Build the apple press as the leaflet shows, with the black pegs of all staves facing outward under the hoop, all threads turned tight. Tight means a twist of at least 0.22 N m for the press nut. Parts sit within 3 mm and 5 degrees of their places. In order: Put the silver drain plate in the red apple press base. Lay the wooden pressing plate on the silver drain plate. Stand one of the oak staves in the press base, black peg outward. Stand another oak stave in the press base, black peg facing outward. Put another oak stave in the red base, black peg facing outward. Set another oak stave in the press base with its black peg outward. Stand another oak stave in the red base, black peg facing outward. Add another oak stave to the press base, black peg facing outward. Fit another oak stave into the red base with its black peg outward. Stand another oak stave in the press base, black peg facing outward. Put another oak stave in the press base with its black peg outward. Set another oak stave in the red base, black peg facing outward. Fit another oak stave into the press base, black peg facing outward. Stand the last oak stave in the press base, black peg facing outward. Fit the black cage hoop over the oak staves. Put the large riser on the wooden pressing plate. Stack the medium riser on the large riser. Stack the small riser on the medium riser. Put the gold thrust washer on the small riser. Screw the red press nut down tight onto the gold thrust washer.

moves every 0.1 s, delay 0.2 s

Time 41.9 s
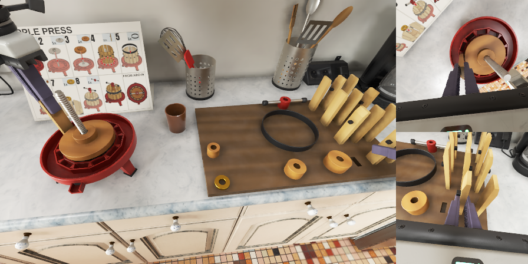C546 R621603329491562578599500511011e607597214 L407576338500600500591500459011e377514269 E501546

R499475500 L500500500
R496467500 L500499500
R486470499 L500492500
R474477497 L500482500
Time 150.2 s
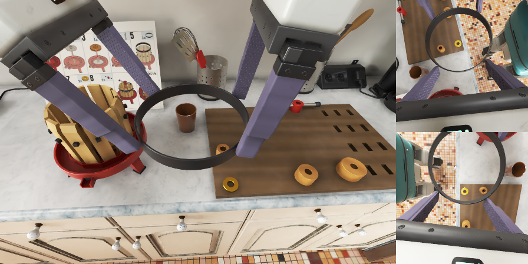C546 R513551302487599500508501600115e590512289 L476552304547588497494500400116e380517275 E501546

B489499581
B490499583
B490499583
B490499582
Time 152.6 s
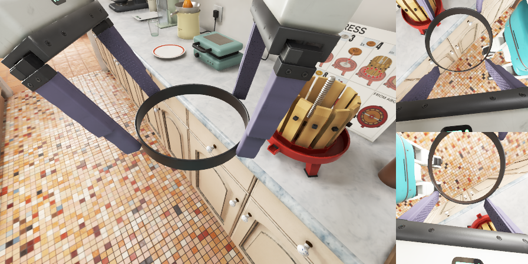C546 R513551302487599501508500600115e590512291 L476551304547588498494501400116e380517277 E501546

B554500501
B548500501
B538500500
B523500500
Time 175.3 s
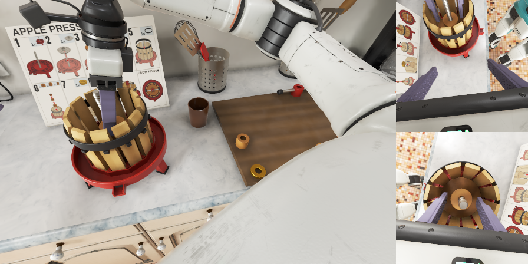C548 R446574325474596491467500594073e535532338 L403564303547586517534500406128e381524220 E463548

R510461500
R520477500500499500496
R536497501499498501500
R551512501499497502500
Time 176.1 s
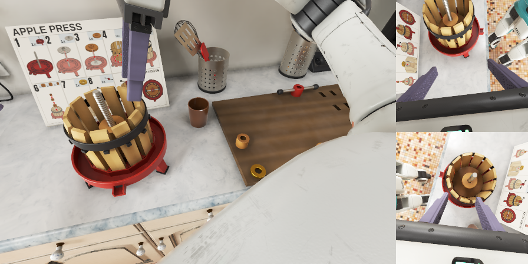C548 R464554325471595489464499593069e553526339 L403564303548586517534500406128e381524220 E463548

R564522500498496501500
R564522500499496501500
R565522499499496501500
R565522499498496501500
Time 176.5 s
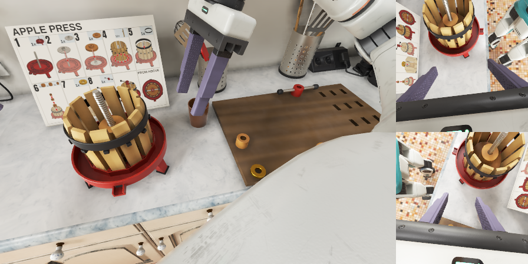C548 R495564325469594486458500591069e583534331 L403564303548586517534500406128e381524220 E463548

R564521500498497501500
R564521500499497500500
R564521500499496500500e535498441
R564521500499496501500e525500445
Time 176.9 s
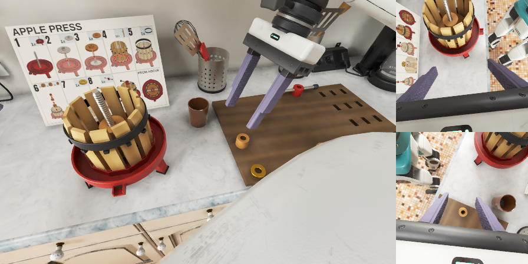C548 R523574325467593483453500588069e610536308 L403564303548586517534500406128e381524220 E463548

R564521501499496501500e518499450
R564521500499496501500e512498456
R561520500499496501500e508500464
R557518500499497500500e505503473
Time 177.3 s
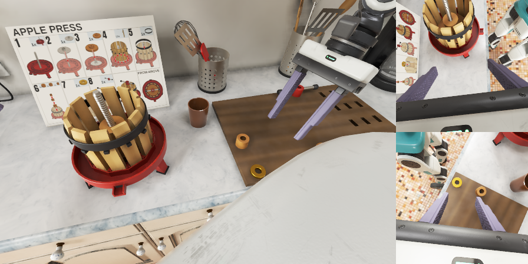C548 R551583325466592479449500586069e622535283 L403564303548586517534500406128e381524220 E463548

R547515500500497500500
R537512501500498500500
R525508501
R515505500500499499500
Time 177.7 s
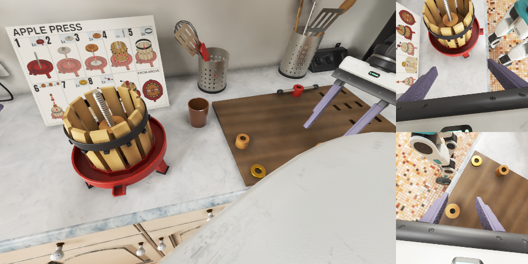C548 R575591324464590477445500583069e625536270 L403564303547586517534500406128e381524220 E463548

R507503500
R502501501
hold
hold
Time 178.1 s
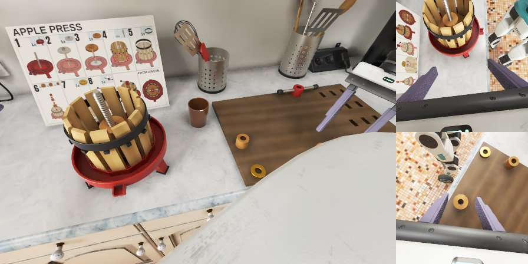C548 R583594324465590476444500583069e625536268 L403564303547586517534500406128e381524220 E463548

R498508500
R498518499
R498527499
R499532499
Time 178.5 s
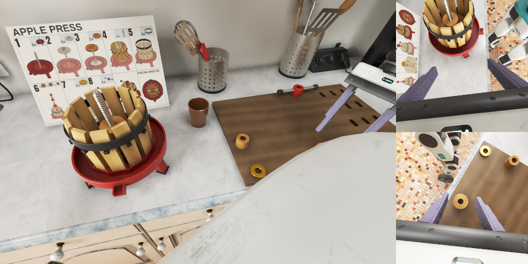C548 R583595325465590476444500583069e625536268 L403564303547586517534500406128e381524220 E463548

R499526499
R500516500
R500507500
hold
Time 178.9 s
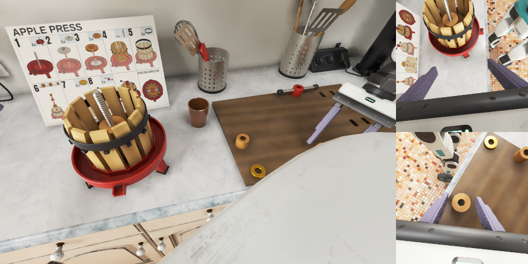C548 R582607324465590476443500582069e625537268 L403564303547586517534500406128e381524220 E463548

hold
hold
R500500500500500500460
R500500500500500500460
R500500500500500500460
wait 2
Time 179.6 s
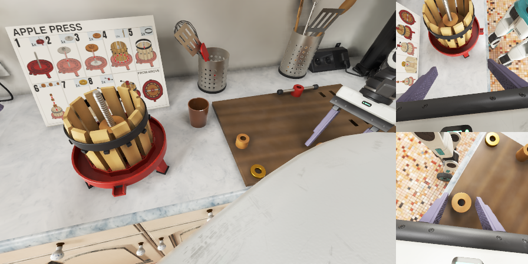C548 R582609324465590476444500583069e625537269 L403564303547586517534500406128e381524220 E463548

R500500500500500500460
R500500500500500500490
R500500500500500500490
R500495500500500500490
R500487500
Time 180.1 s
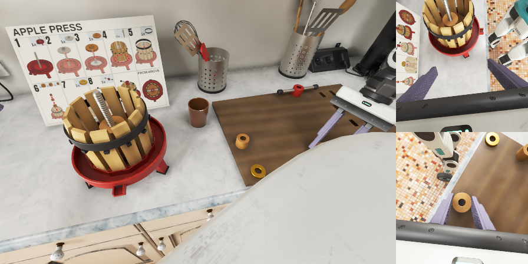C548 R582609324465590476444500583045e625537269 L403564303547586517534500406128e381524220 E463548

R496474500
R489458500e500500501
R476451500499501500500
R459456500499503500500
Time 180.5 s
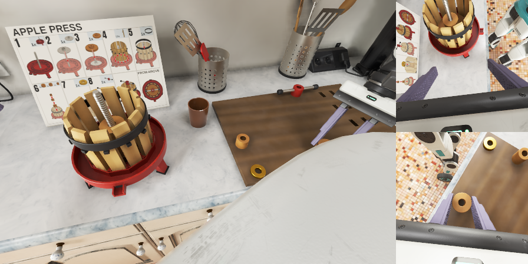C548 R582603324465591476444500583045e625536268 L403564303547586517534500406128e381524220 E463548

R446464500499504501500
R439470500500505501500
R436474500500505501500
R435476500499505501500e487502545
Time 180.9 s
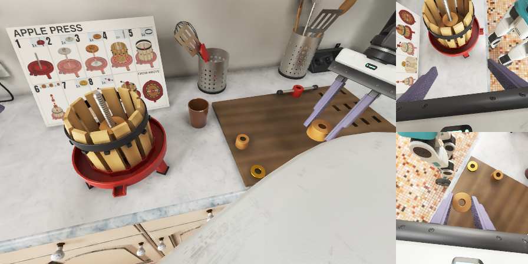C548 R566584324465591477447500585045e624536274 L403565303547586517534500406128e381524220 E463548

R435476501499505501500e481504552
R436475500500505501500
R436475500500505502500
R436476500500505502500
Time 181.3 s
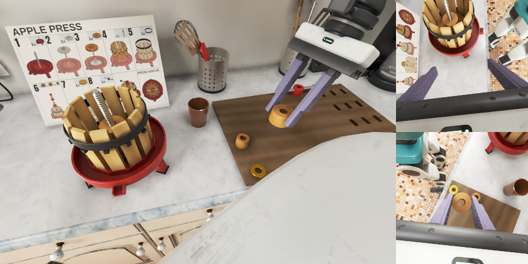C548 R538572324464591480453501588045e618535294 L403564303547586517534500406128e381524220 E463548

R436475501500505501500
R436475501500505501500e443495550
R436476500500505501500
R436478500500505501500
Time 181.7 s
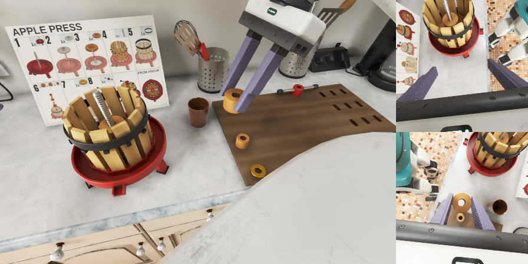C548 R510562325462591483459500591045e600536319 L403564303547586517534500406128e381524220 E463548

R435481500500505501500
R433485500500505501500
R434491500500505501500
R437495500501505501500e445487506
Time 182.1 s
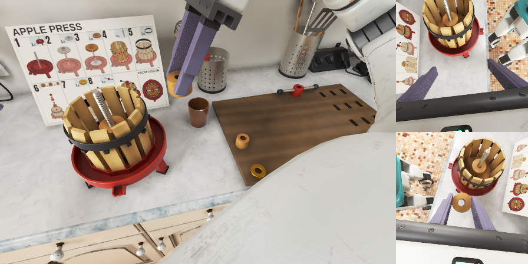C548 R486553325461591485465501594045e572531335 L403564303547586517534500406128e381524220 E463548

R444499501501504501500e453488501
R454501501500503501500
R467502501500503501500
R479501501
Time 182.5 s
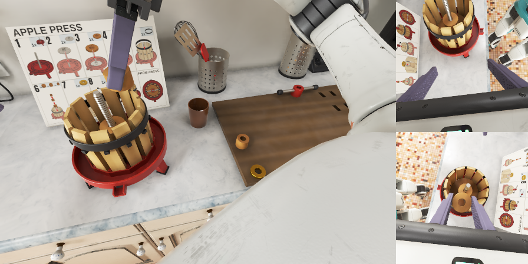C548 R458549324460591488472500596045e547526339 L403564303547586517534500406128e381524220 E463548

R490501501
R497501501
hold
hold
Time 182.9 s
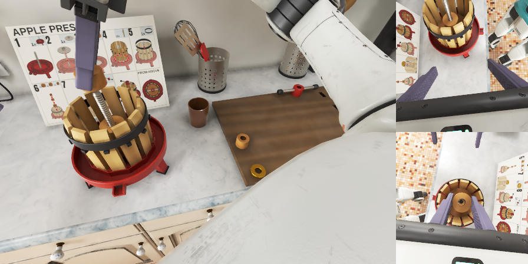C548 R445550325459590489475500597045e538524338 L403564303547586517534500406128e381524220 E463548

hold
R500505500
R499510500
R499514500
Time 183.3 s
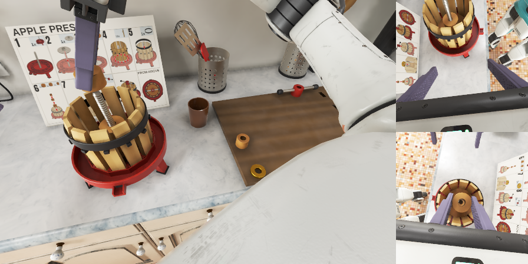C548 R444550325459590489475500597045e538525338 L403564303547586517534500406128e381524220 E463548

R500518500
R501528500
R501537501
R501539501500500500500e509516502
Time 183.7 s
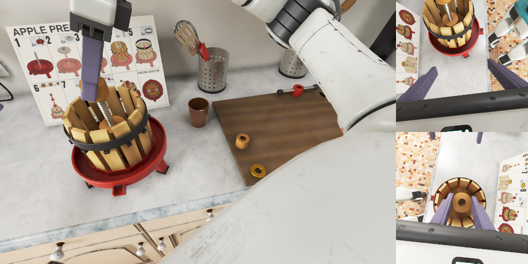C548 R444557325458590489475500597045e539528339 L403564303547586517534500406128e381524220 E463548

R501535501
R501525501
R501515501500500500516
R501507501
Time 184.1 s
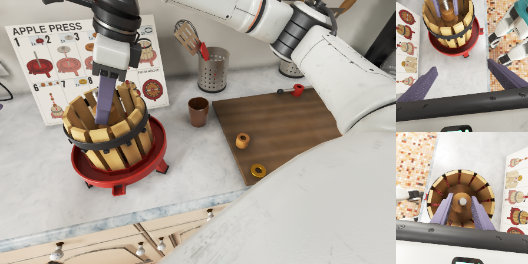C548 R444571325458590489474500597045e543535340 L403563303547586517534500406128e381524220 E463548

hold
hold
hold
hold
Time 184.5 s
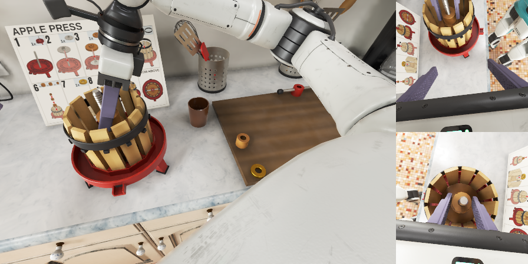C548 R444575325458590489475500597060e544537340 L403563303547586517534500406128e381524220 E463548

hold
hold
R500492500
R500482500
R500468499
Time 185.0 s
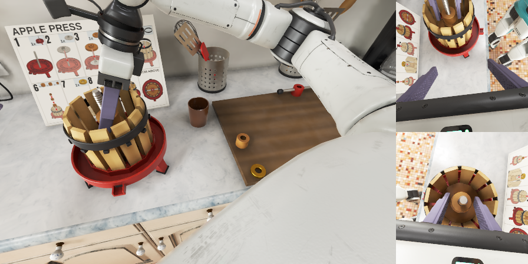C548 R444575325458590489475500597061e544537340 L403563303547586517534500406128e381524220 E463548

R500457500
R500455500
R502460499
R512475498501498499500
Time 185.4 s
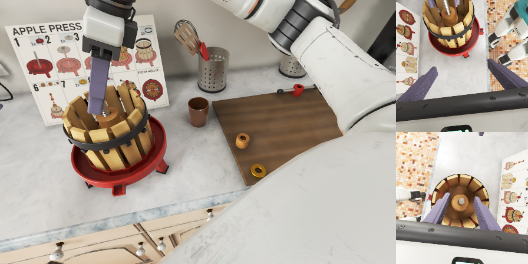C548 R444560325458590489475500597061e541531339 L403563303547586517534500406128e381524220 E463548

R524492497501496498500e517495501
R537510496500494498500e532504502
R548523494501492497500e542515502
R555530493501490497500e547519499
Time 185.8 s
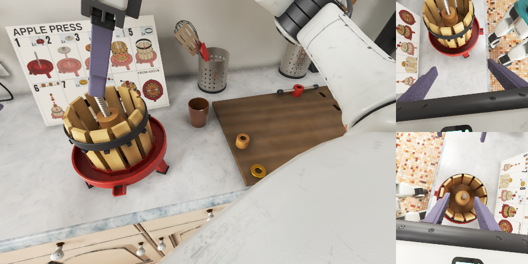C548 R452552324460591488471500596061e543526339 L403564303548586517534500406128e381524220 E463548

R557530493501490497500
R558531496501490496500
R558531500501490496500
R557531506501490496500
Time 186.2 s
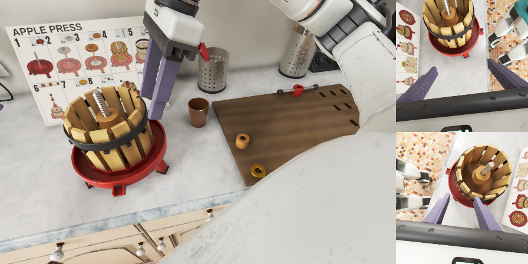C548 R475564321465592485458499591061e563533338 L403564303548586517534500406128e381524220 E463548

R556531510501489496497
R555531516502489496500
R554530519502490496500
R551528520502491497500
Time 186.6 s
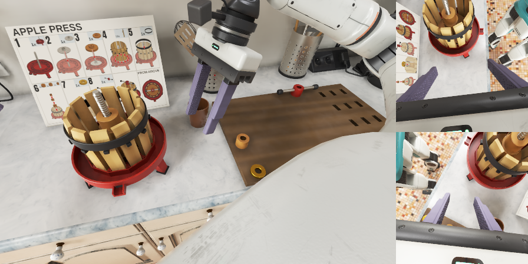C548 R497576323471594482446500584061e586539329 L403564303548586517534500406128e381524220 E463548

R546526519502492497500
R538522516502493497500
R529517512502494498500
R519511509502496499500
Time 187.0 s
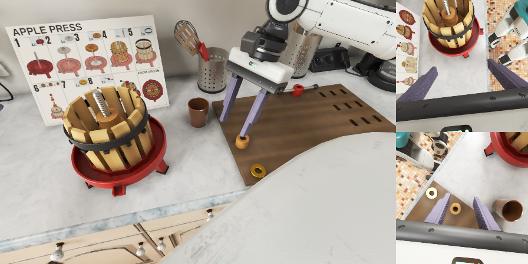C548 R521590332479596481434501575058e602539317 L403564303548586517534500406128e381524220 E463548

R512506505501498499500
R505503502
hold
R500500500
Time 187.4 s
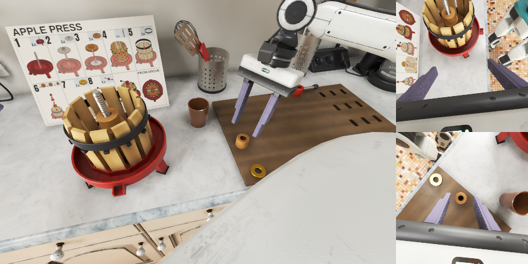C548 R529594335481596481430500571058e607538312 L403564303547586517534500406128e381524220 E463548

hold
R500501500
R499508499
R499518499
R499527499
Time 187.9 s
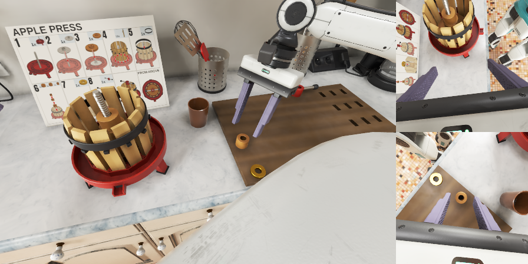C548 R529594335481596481430500571058e607538312 L403564303547586517534500406128e381524220 E463548

R500531499
R500526499
R500516500
R500507500
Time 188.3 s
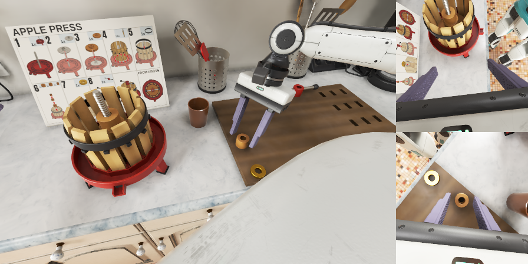C548 R529606335481596481430501571058e607538312 L403564303547586517534500406128e381524220 E463548

R500502500
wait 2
R500500500500500500460
R500500500500500500460
R500500500500500500460
hold
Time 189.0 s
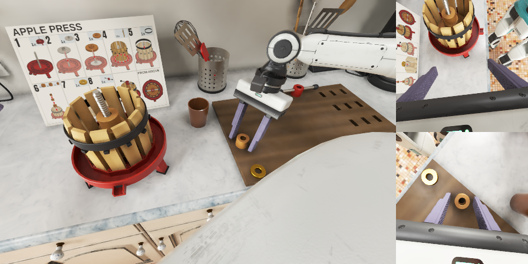C548 R529609335481596481430500571058e607538312 L403564303547586517534500406128e381524220 E463548

R500500500500500500460
R500500500500500500490
R500495500500500500490
R500487500500500500490
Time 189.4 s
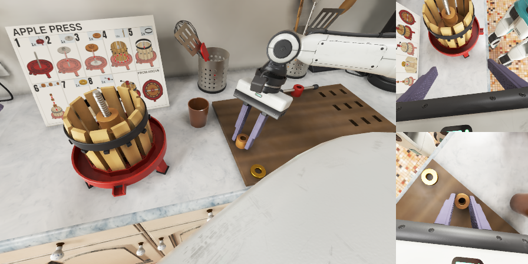C548 R529609335481596481430500571034e607538312 L403564303547586517534500406128e381524220 E463548

R497473499
R492457498
R482449495
R470448491
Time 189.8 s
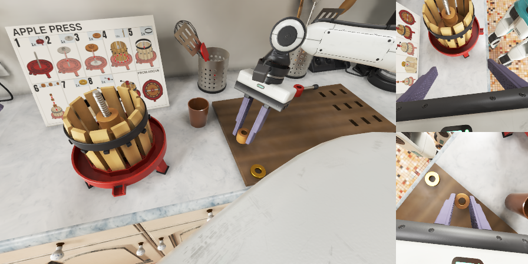C548 R528601334481596481430500572034e607538312 L403564303547586517534500406128e381524220 E463548

R459451487e463501534 Le500500499
R452456485e453497538
R448459484e446492536 Le500500499
R447461484e442489531
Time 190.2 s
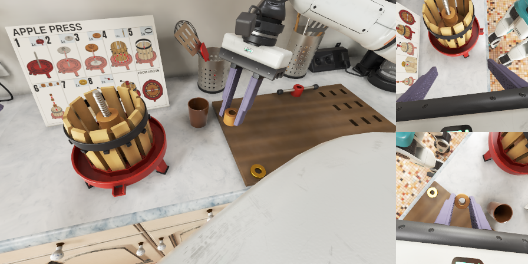C548 R514579330481597482430500571034e597539322 L403564303547586517534500406128e381524220 E463548

R447462485e440485525
R446463485e442476517
R444467488e442470510
R440472493e444468503
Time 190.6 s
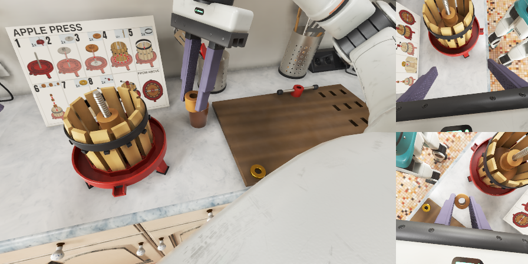C548 R494564324482597481430501571034e572535336 L403564303547586517534500406128e381524220 E463548

R438480499e446471498
R440489504e448478494
R446495508
R456500509
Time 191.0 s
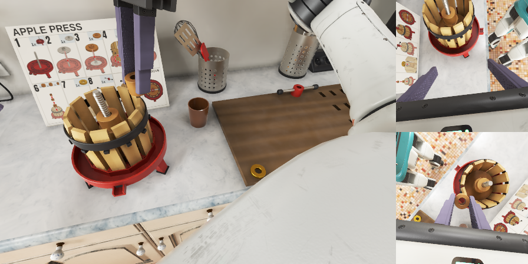C548 R465551321482597481430502571034e547521338 L403564303547586517534500406128e381524220 E463548

R468502508
R480503506
R490502504
R496501502
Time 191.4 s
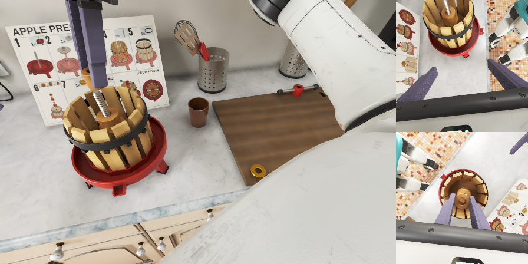C548 R449550324482596481430501571034e529517334 L403564303547586517534500406128e381524220 E463548

hold
hold
hold
R500505500
R500511499499500501500
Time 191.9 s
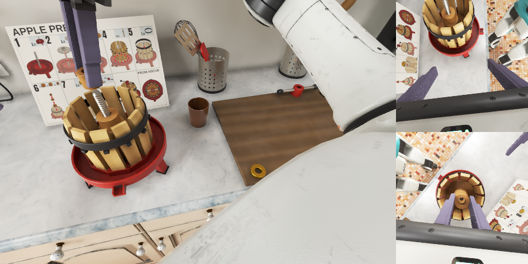C548 R446550325481596481430500571034e526517334 L403564303547586517534500406128e381524220 E463548

R500516499
R500520500
R500528501
R501533501e508515505
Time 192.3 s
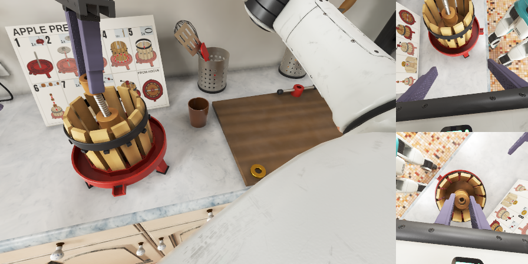C548 R446555325480596480430500571034e528520335 L403564303547586517534500406128e381524220 E463548

R501527501e508512504
R501517501500500500516e503506502
R501508501e502504501
hold
